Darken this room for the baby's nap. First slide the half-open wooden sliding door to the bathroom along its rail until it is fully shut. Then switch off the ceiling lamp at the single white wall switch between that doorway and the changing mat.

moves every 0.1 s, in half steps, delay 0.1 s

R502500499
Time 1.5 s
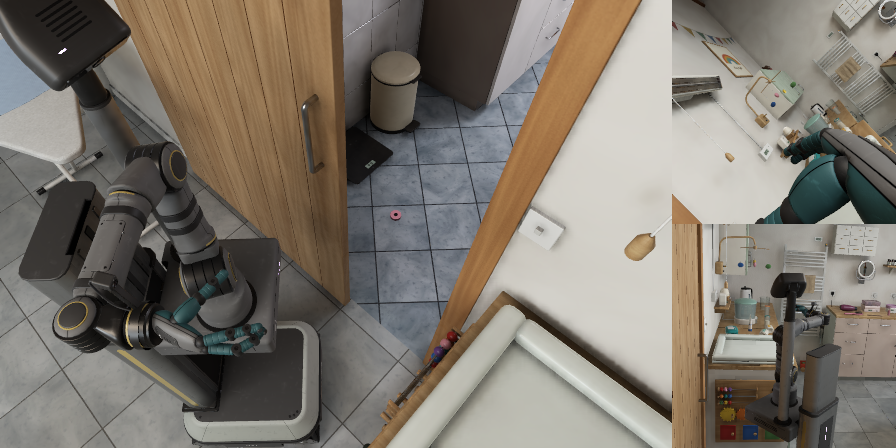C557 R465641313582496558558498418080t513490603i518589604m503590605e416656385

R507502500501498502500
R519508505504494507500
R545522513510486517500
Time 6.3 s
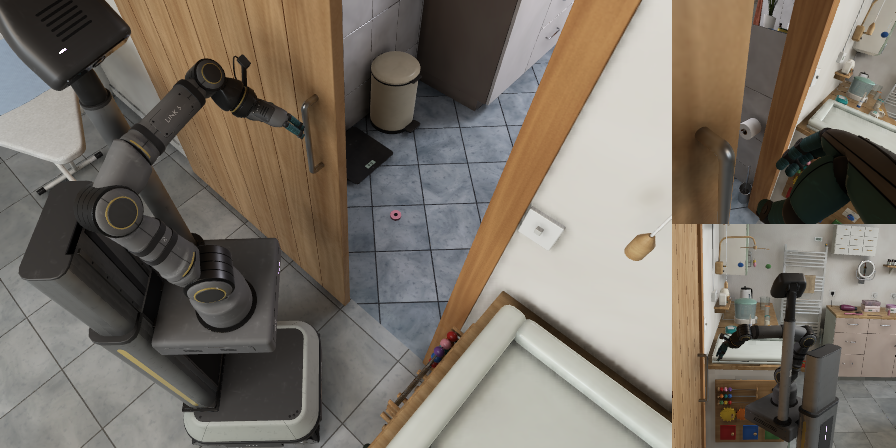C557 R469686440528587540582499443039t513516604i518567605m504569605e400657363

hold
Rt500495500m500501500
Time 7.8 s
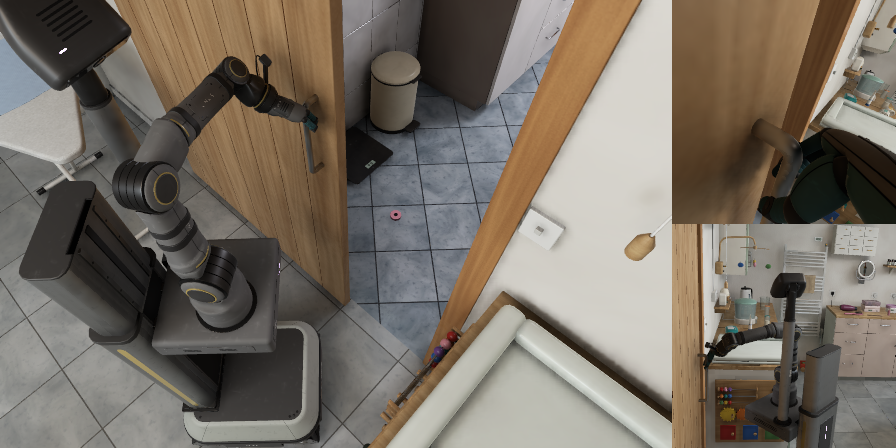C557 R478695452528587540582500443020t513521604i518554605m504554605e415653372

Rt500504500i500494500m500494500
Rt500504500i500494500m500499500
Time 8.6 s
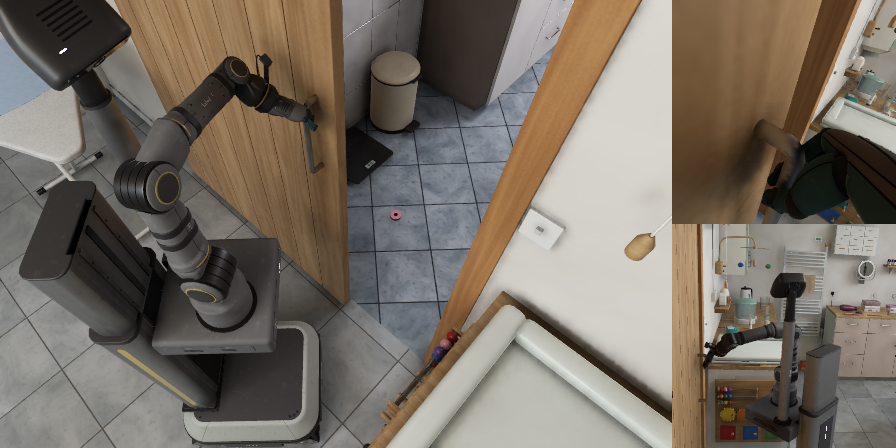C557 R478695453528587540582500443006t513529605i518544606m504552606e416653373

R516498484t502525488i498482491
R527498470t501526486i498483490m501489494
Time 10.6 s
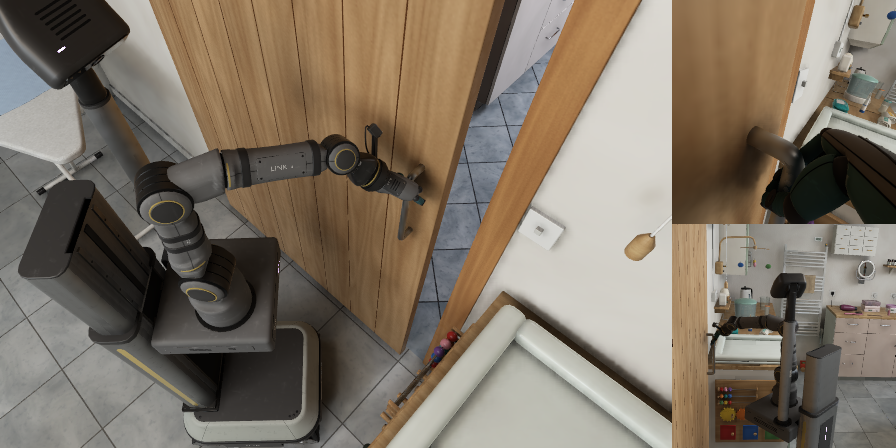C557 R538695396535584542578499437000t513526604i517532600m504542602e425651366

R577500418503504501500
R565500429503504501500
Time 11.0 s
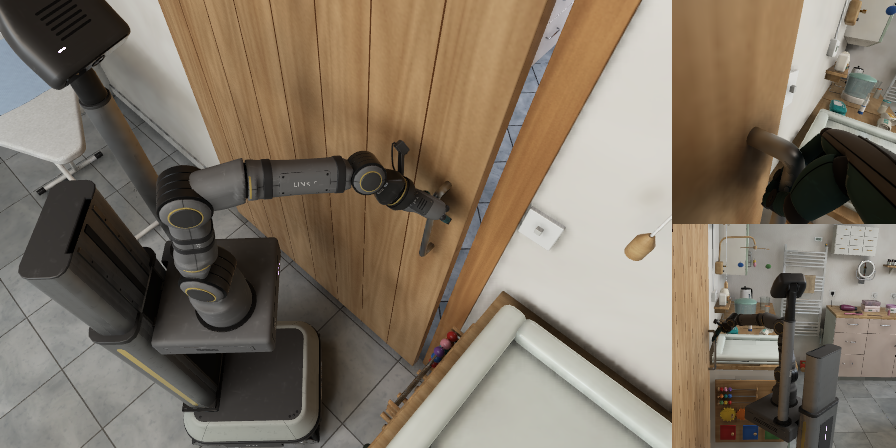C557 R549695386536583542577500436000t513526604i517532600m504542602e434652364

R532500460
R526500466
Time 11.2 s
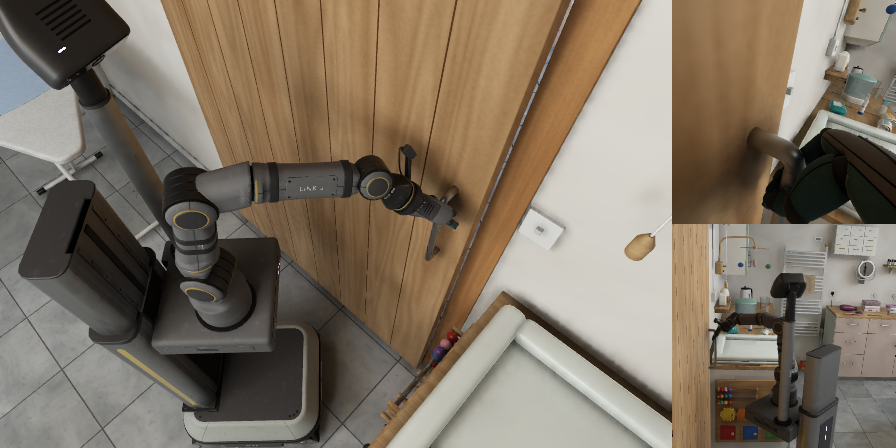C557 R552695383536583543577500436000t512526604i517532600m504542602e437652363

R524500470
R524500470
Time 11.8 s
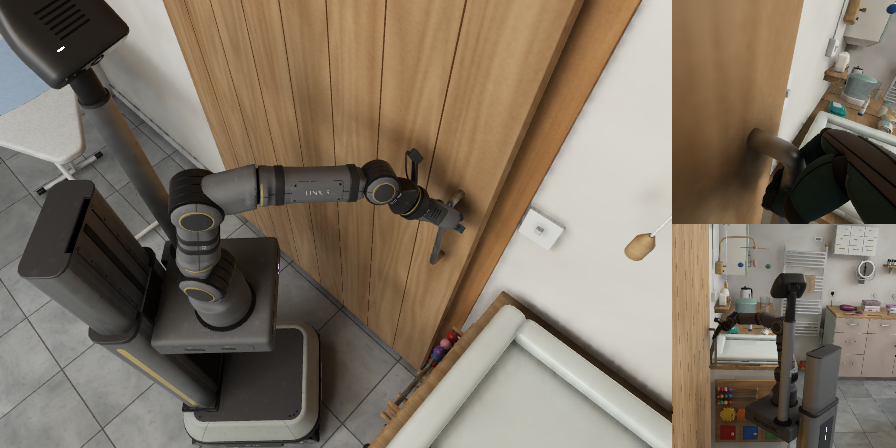C557 R555695381536583542577499436000t512525604i516531600m504542601e440652363

hold
R513500479t504530487i499492495m500498499
R507500484t501511497i500497498m500499499
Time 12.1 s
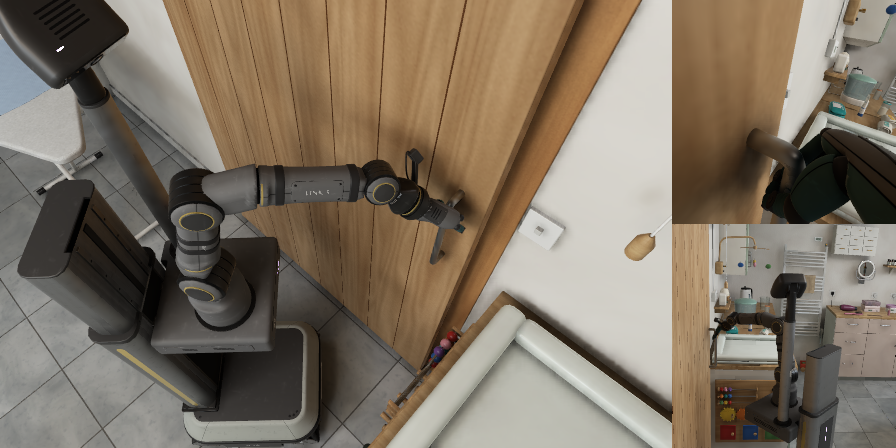C557 R555695381536583542577499436000t512525604i516531600m504541601e440652363

R503500489t500500499i500501500m500501500
R497500495t500501500i500502500m500502500
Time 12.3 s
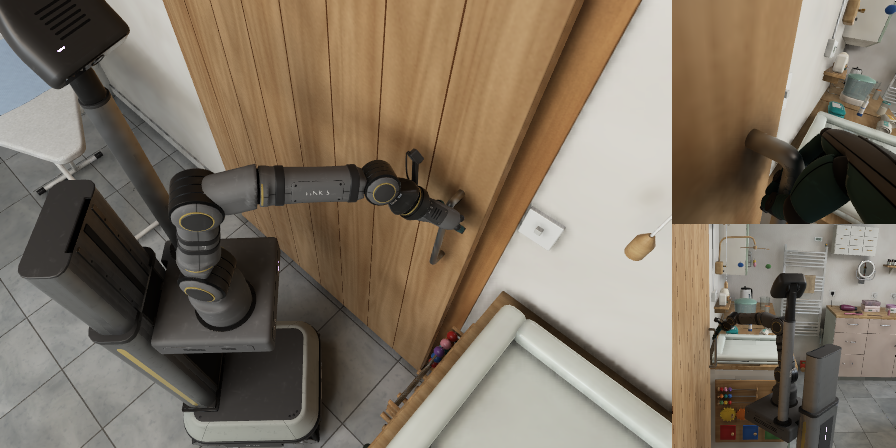C557 R555695381537583542576499435001t513522604i516530599m504541601e440652363

R493500500t499502500i500503501m500503501
R492500502t499502500i500504501m500503501
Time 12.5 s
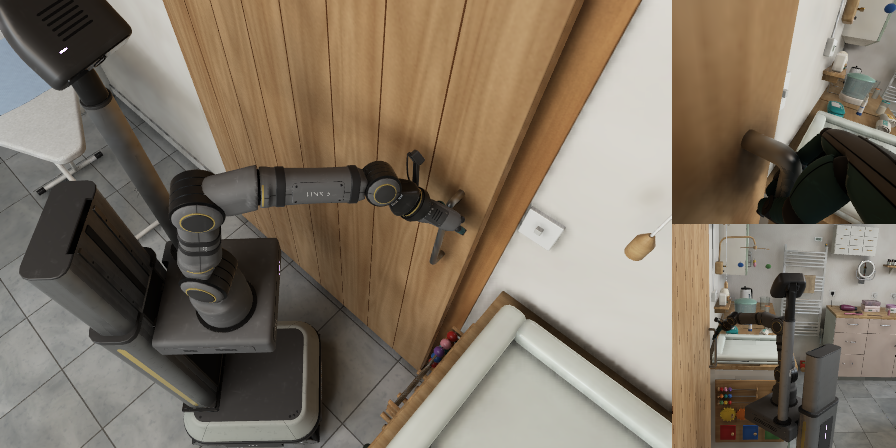C557 R555695380536583542576500435005t514519604i516532600m504542601e439652363

R494500501t499499499i500510502m500507501
Rt499492499i501523503m500515502
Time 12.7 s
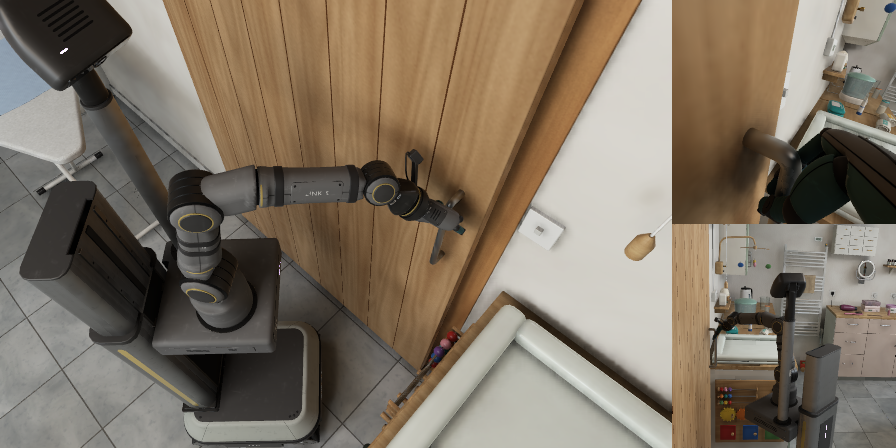C557 R554695381536583542576500435006t513521604i516535601m504544602e439652363

Rt499487500i502531503m500519503
Rt500484501i501531503m500521503
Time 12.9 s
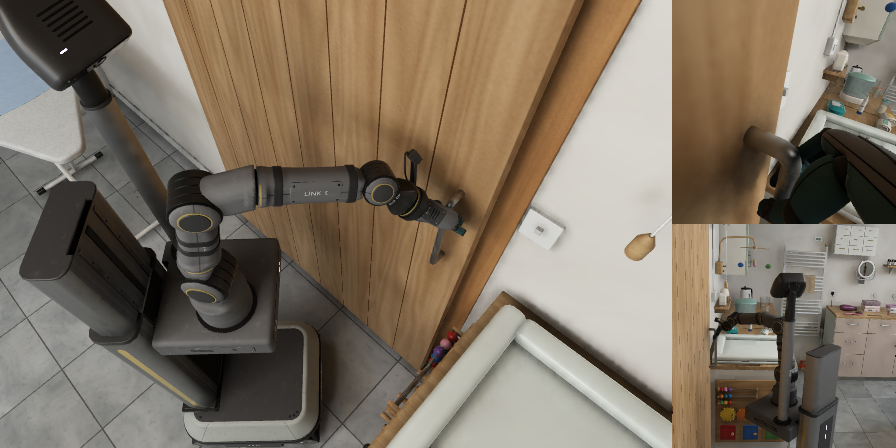C557 R554695381536583543576500435021t513516604i517548603m504553603e438652363

Rt500483501i501525502m500520502
R502500499t501485501i500520501m499521501
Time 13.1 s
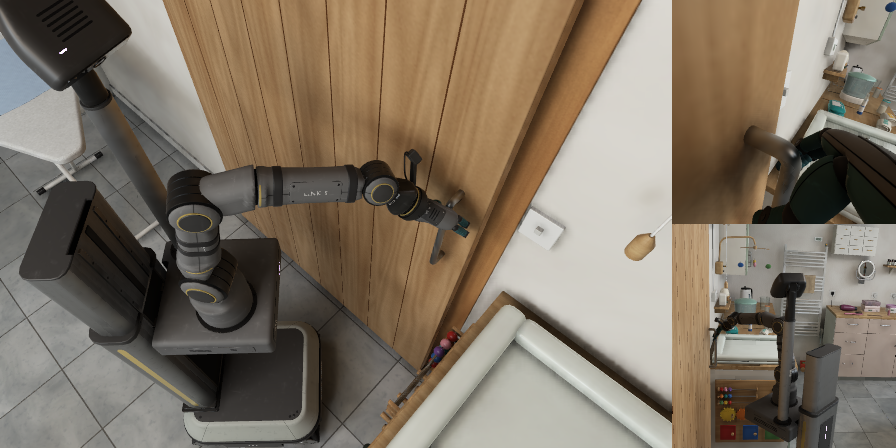C557 R554695381536583543576500435048t512507605i518568605m504566605e438652363

R498498497t500501500i500496500m499499500
R489494485499498498500t500504499i500496499m500498499
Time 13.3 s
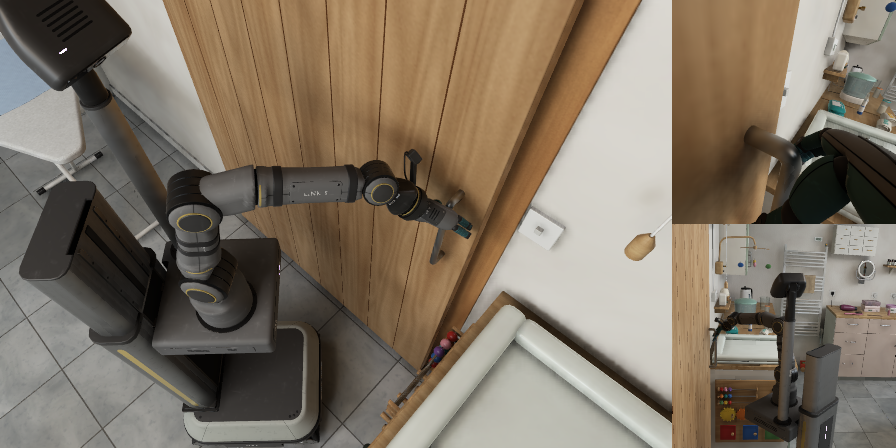C557 R554695381536583543576500435070t513497605i518580606m504578606e438652363

R477486472495494496500t500499499i500501499m500501499
R462474451491488493500t500489499i500512500m500512500
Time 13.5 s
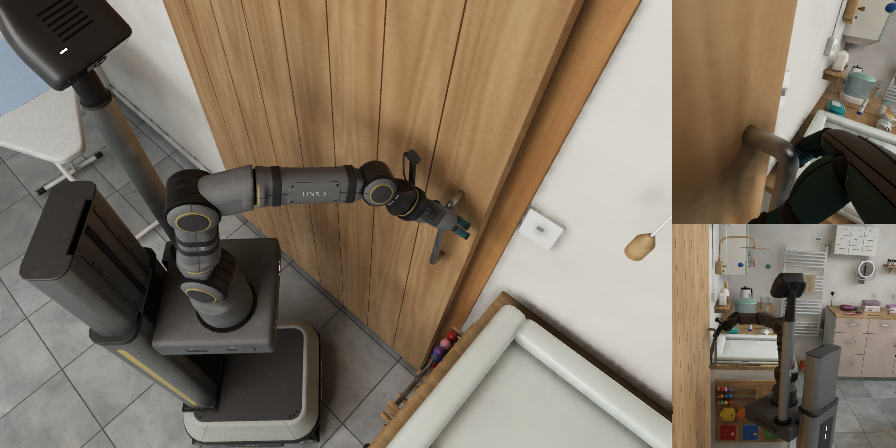C557 R553695380536583543577500436058t513502605i518573605m503573605e437652363

R458468437489480493500t500488498i500514499m500516500
R475468438484472489500t500492499i500509499m500511500
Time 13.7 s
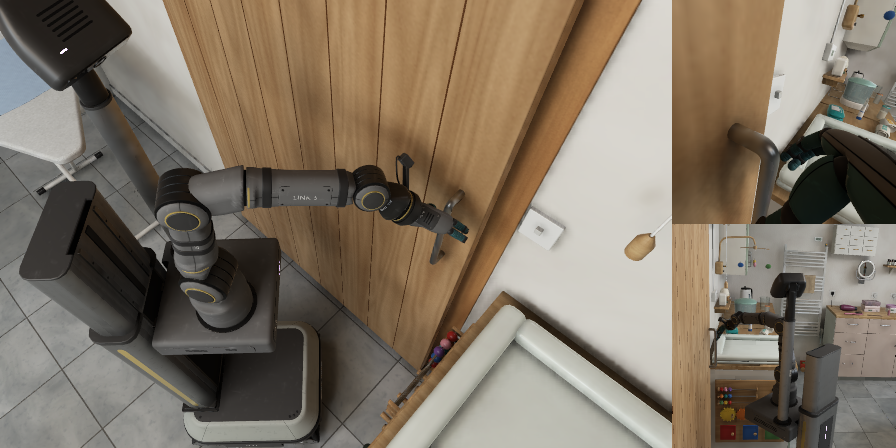C557 R550693376536583542579496439074t513495604i518582606m503581606e434651363

R503472450479466487500i500505499
R532476463475464485500
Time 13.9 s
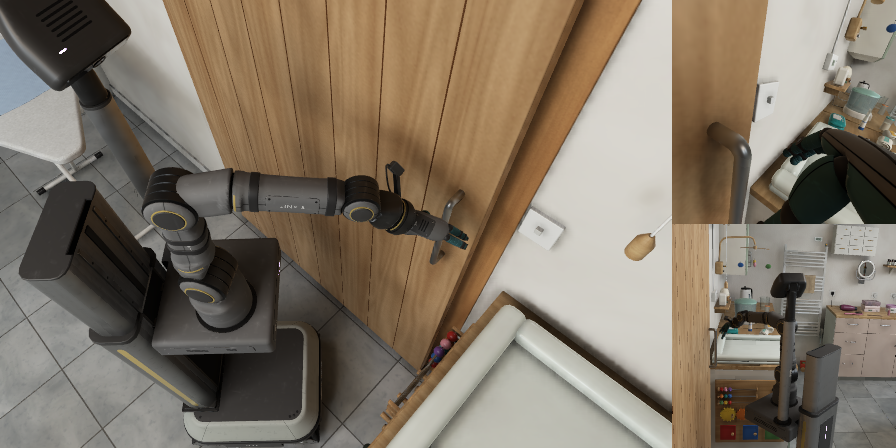C557 R547690371535584541583491446080t513490603i518588604m503589606e430651364

R551478468475462485500
R560480472475460485500
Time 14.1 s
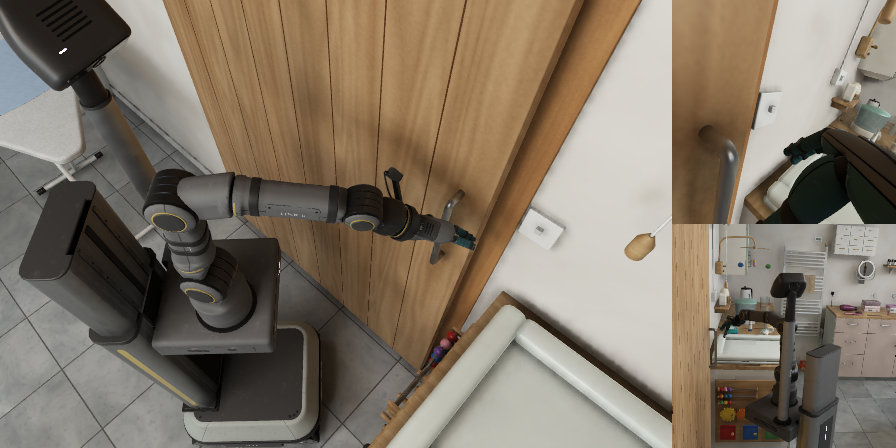C557 R550688368535585539588484455080t513489603i518589604m503589606e430651363

R563480472474460483500
R564480474474460483500
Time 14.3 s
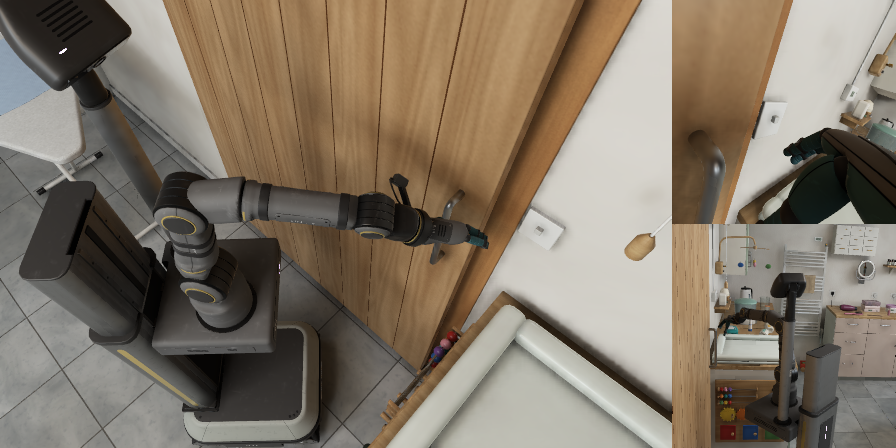C557 R555686366534586537592478467080t513489603i518589604m503589606e435652362

R564480474474460483500
R565478473474460483500
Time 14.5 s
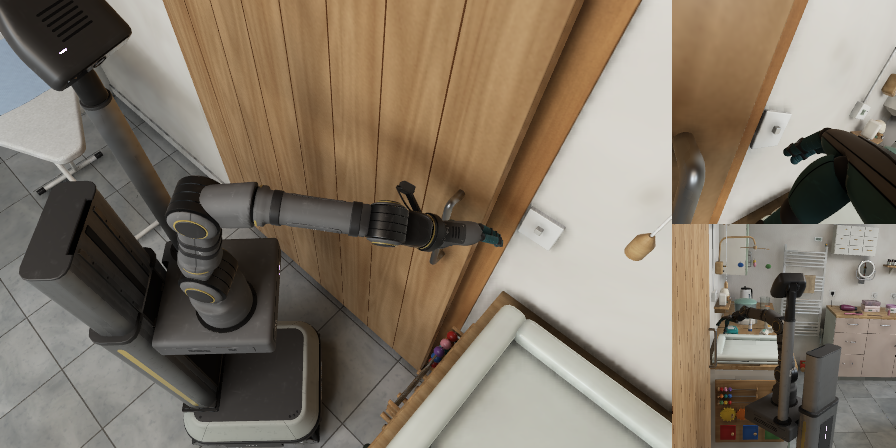C557 R560685364535587534593471479080t513489603i518589604m503589606e440652360

R564480474475460482500
R560480476476462484500
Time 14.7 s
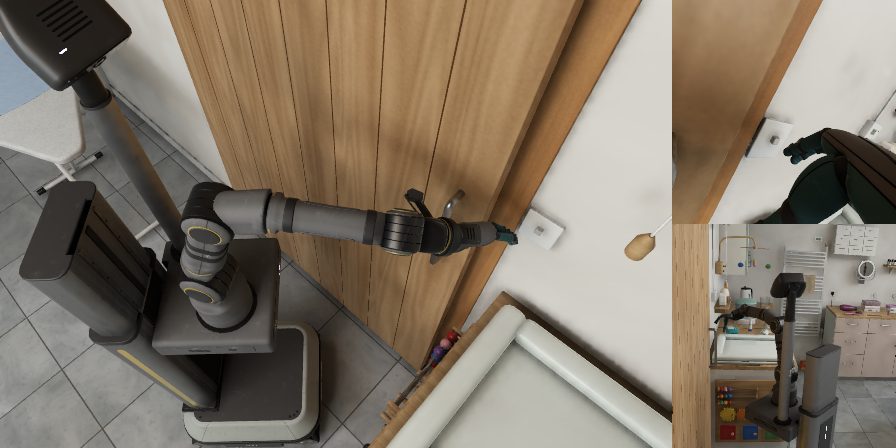C557 R565683361535588531594466493080t513489603i518589604m503589606e446654358

R552484479479466484500
R543486482483474487500
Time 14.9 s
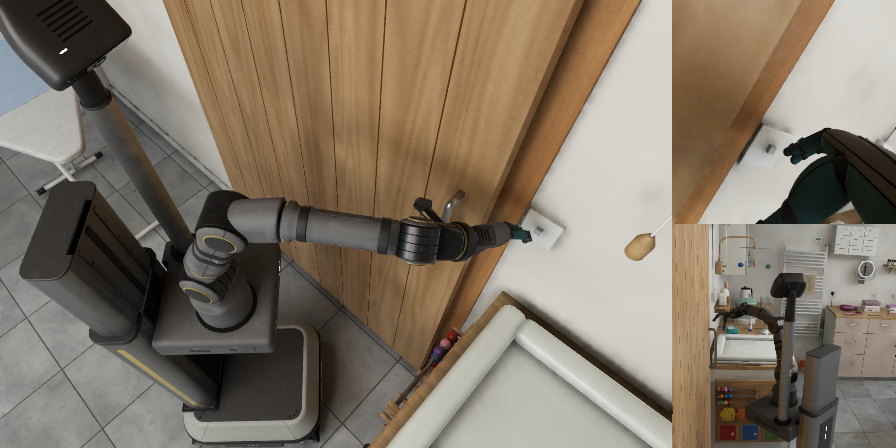C557 R570681359536589529592461505080t513489603i518589604m503589606e452656356

R531490486488480491500
R518494492
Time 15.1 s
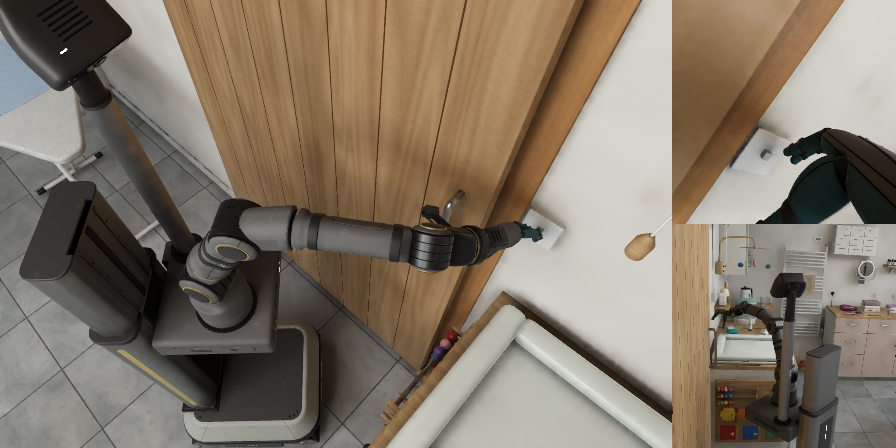C557 R574680358537589528590458514080t513489603i518589604m503589606e457659353

hold
hold
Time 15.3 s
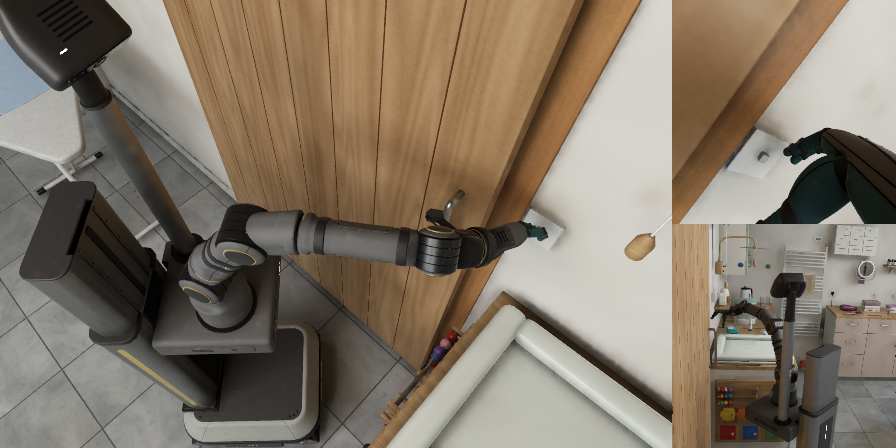C557 R575680357537589527589458518080t513489603i518589604m503589606e459661352

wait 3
R500498500
R498498501
hold
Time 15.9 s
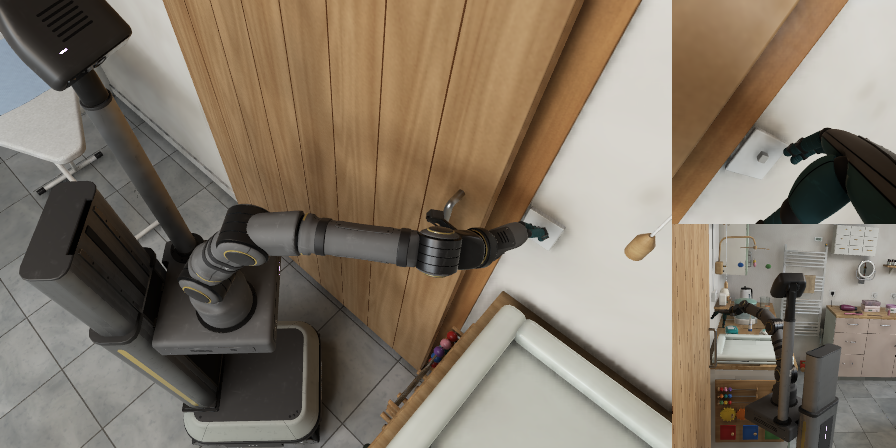C557 R575680357537589527589458518080t513489603i518589604m503589606e460661352

hold
hold
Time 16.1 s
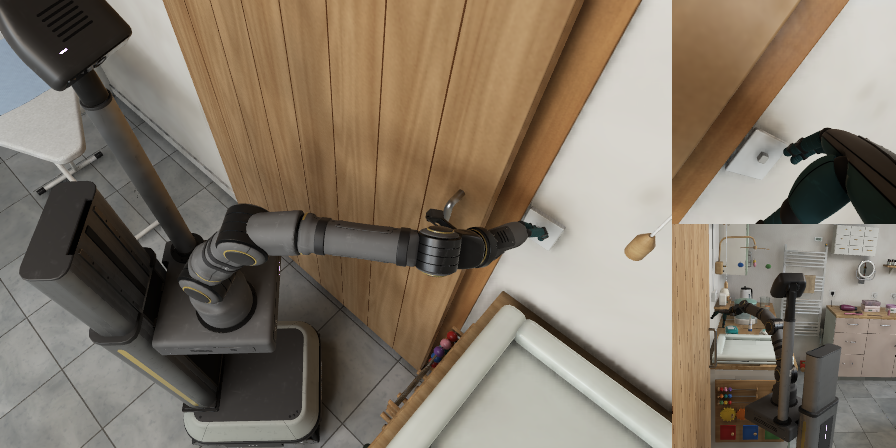C557 R575680357537589527589458518080t513489603i518589604m503589606e459661352

R503502501
R510510508
R518518519
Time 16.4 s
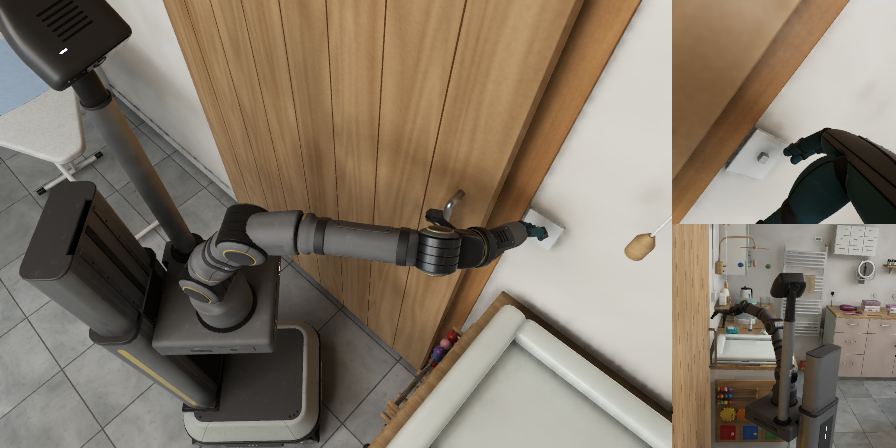C557 R575680358537589527589458518080t513489603i518589604m503589606e459661352

R524526530499500498500
R529530534
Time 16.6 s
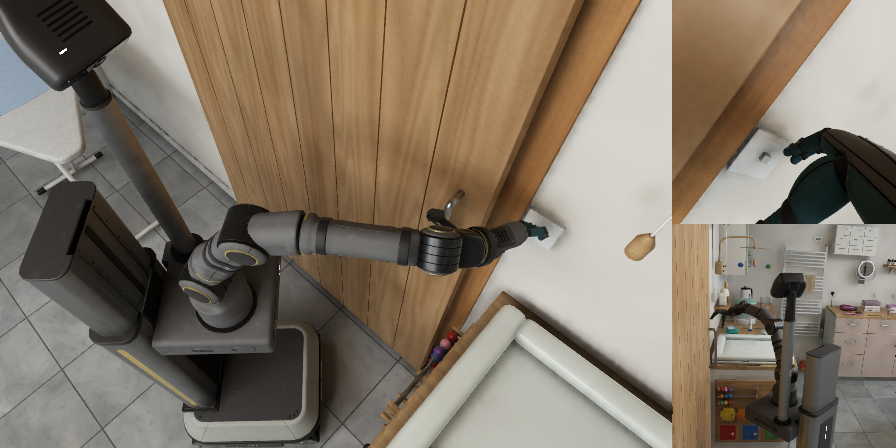C557 R576681359537589527589458518080t513489603i518589604m503589606e460661352

R522530526
R514528515
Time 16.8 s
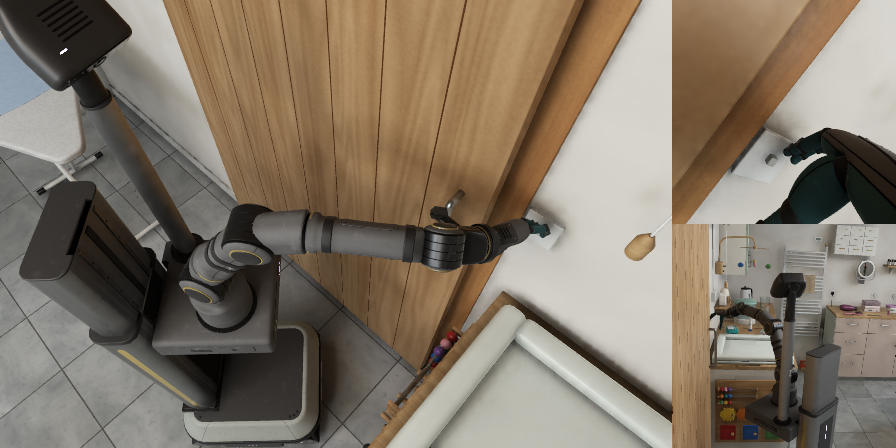C557 R579683361537589527588457518080t513489603i518589604m503589606e462662353

R506522506
R501522502
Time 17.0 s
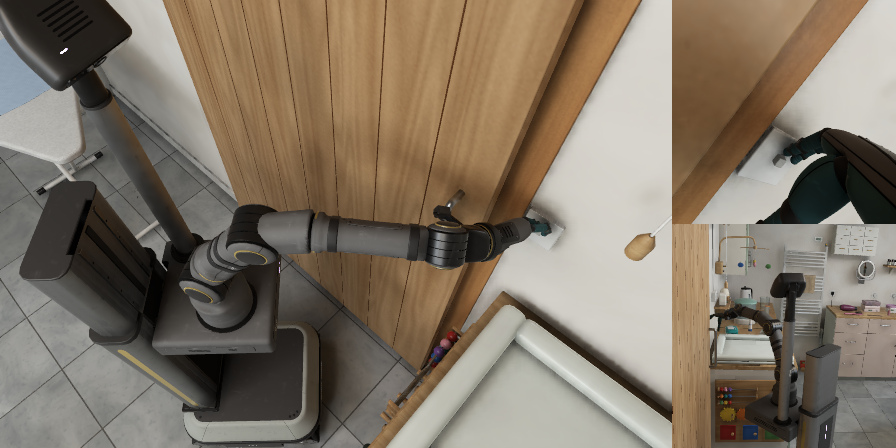C557 R580686363537589527588457518080t513489603i518589604m503589606e463663353

R500522500
R500526500
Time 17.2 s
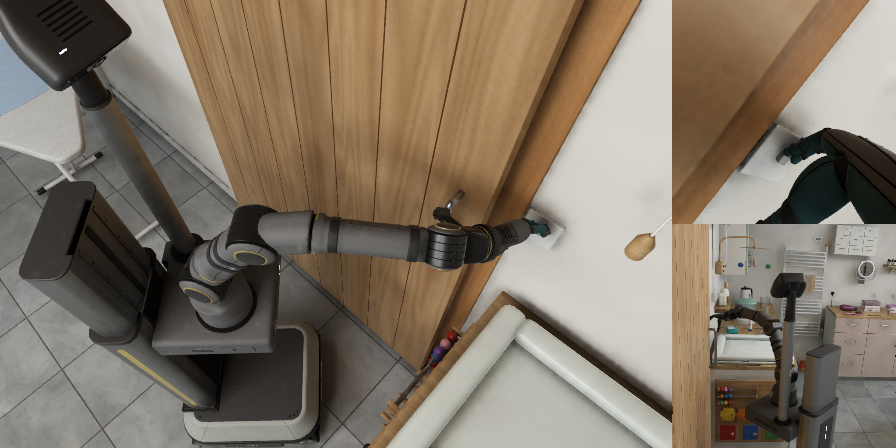C557 R580687363538588527588457518080t513489603i518589604m503590605e463663353

R503530501
R503526501
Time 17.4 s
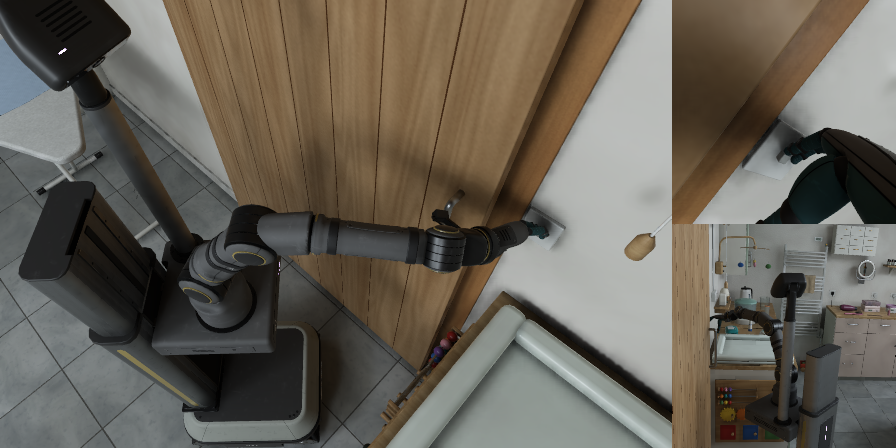C557 R580689363538588527588456518080t513489603i518590604m503590605e462663353

hold
hold
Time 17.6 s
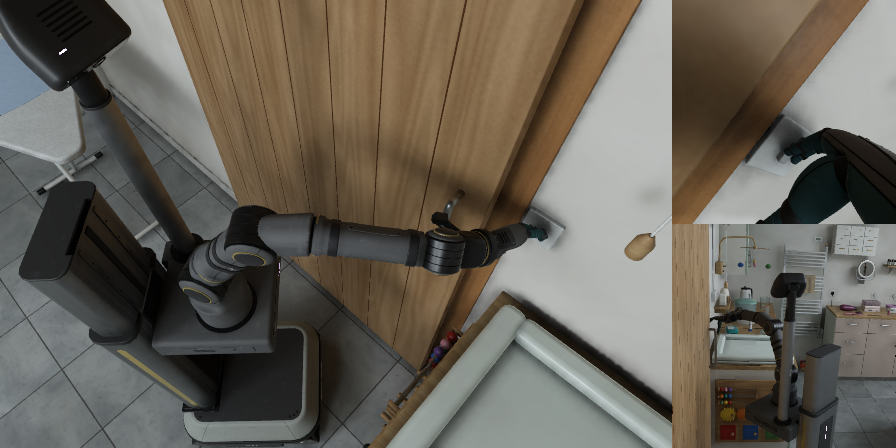C557 R580691363539588527588456518080t513489603i518590604m503590605e462663352

Ri500497501
Ri500496501
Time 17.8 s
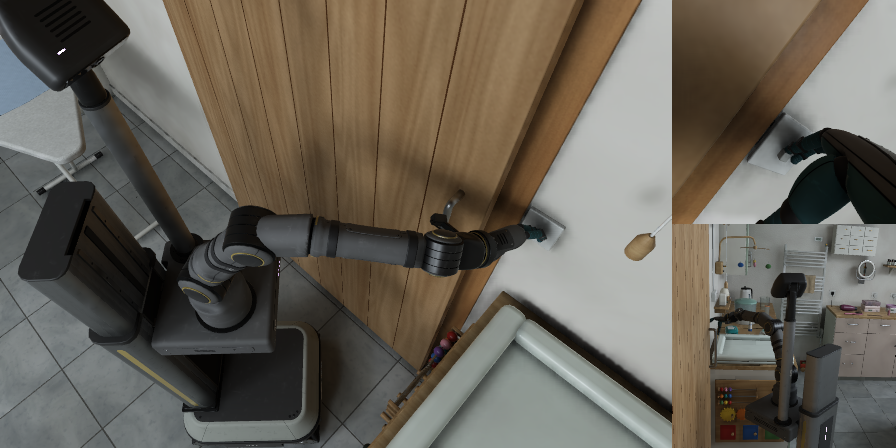C557 R580691363539588527588456518080t513489603i518592603m503590605e462662352

hold
Ri499496502
R498510497i499496502
R491506489i499495502
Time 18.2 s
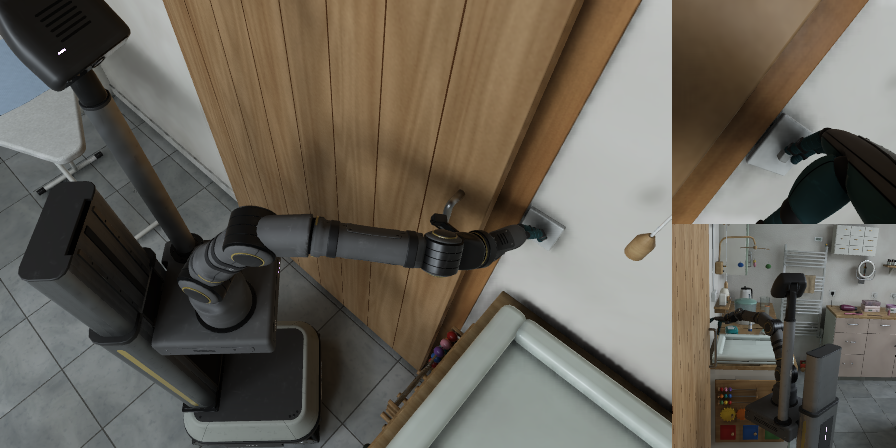C557 R580691363539588527588455518080t513489603i518591603m503590605e462662352

R477500476
R462490462i499493503
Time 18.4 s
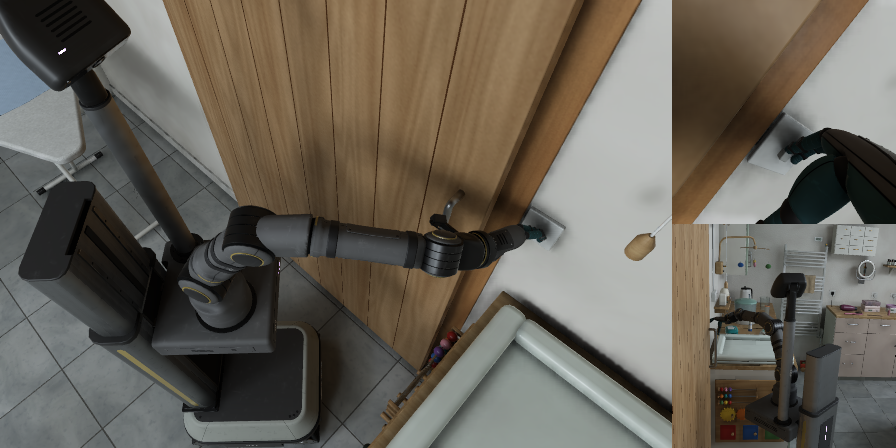C557 R580691363539588527588455518080t513489603i518592603m503590605e462662352

R446480451i499492503
R434468446i500499500
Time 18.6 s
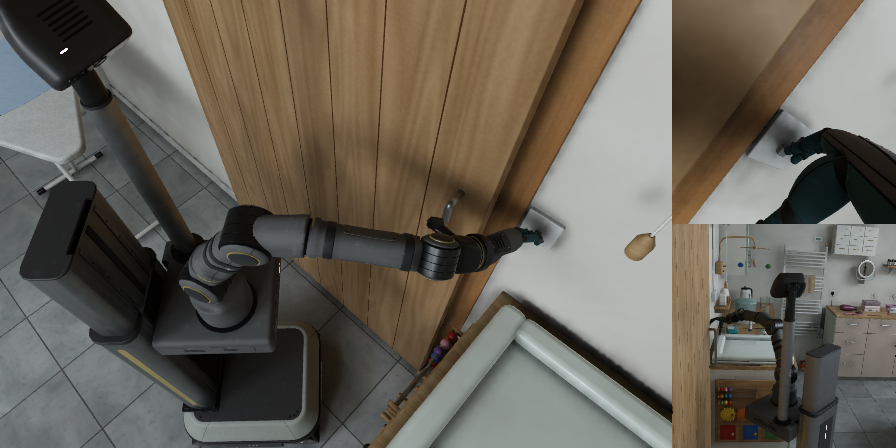C557 R577691360538588527588456518080t513489603i518588605m503590605e459661351

R428466445i500503499
R426466446
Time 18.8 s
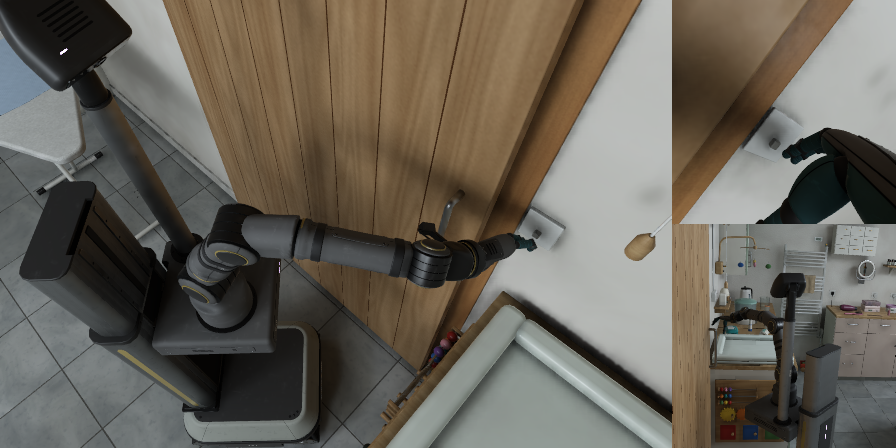C557 R572689356538588527588457518080t513489603i517586605m503590605e455659351

R435470452
R447476461
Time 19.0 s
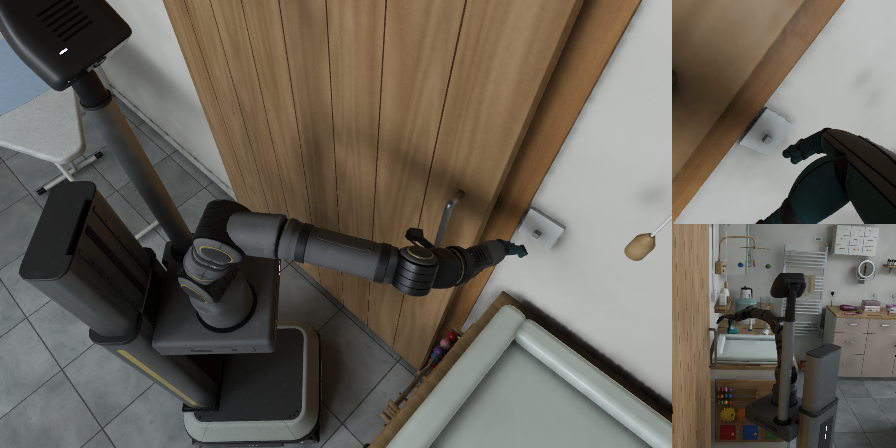C557 R566686352538588527588457518080t513489603i517587605m503590605e450656351

R464484475
R482492485
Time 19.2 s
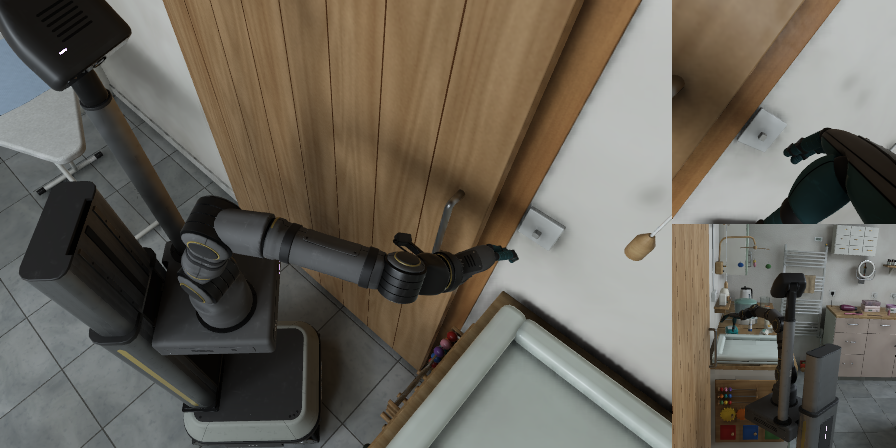C557 R561684348538588527588457518080t513489603i517588604m503590605e447655352

R493496492
hold
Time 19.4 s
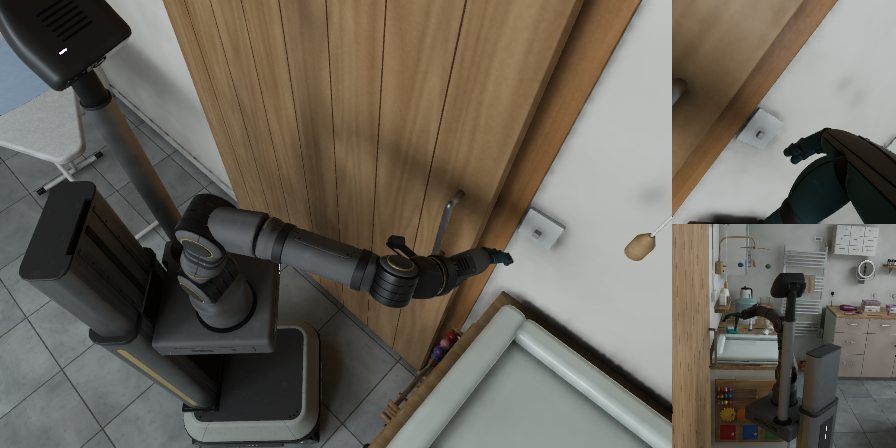C557 R559683346538589527588457518080t513489603i517588604m503590605e445654352

hold
hold
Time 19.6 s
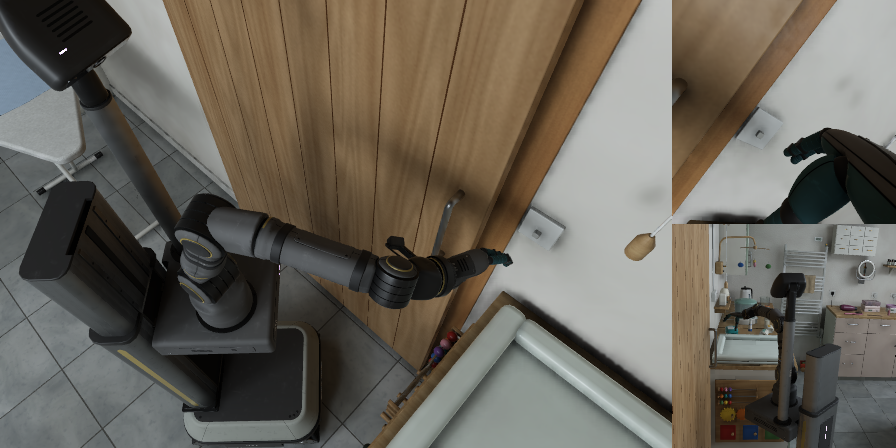C557 R559683346538589527588457518080t513489603i517589604m503590605e445654352

hold
hold
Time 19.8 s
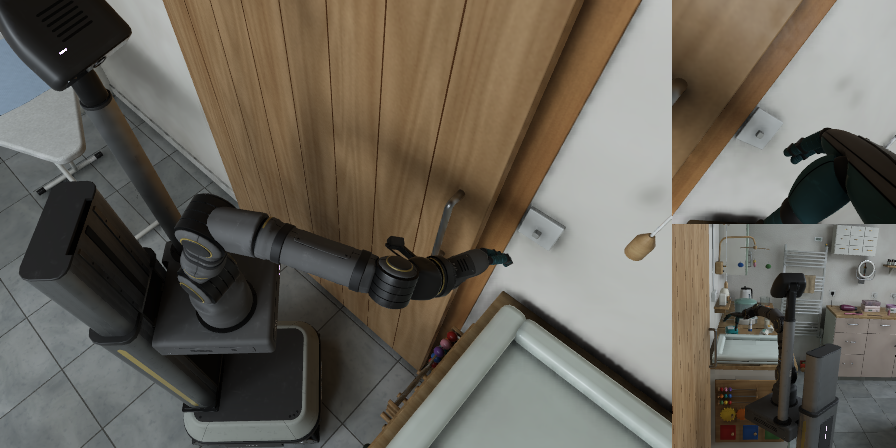C557 R559683346538589527588457518080t513489603i517589604m503590605e445654352

hold
hold
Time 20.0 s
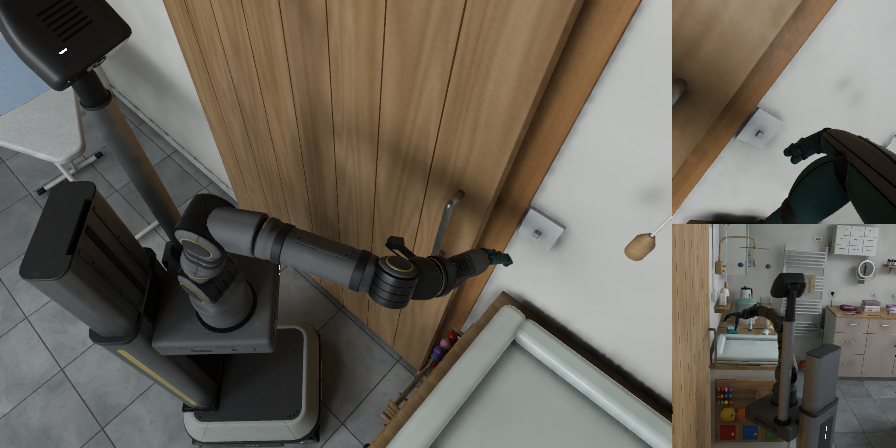C557 R559683346538589527588457518080t513489603i517589604m503590605e445654352

hold
hold
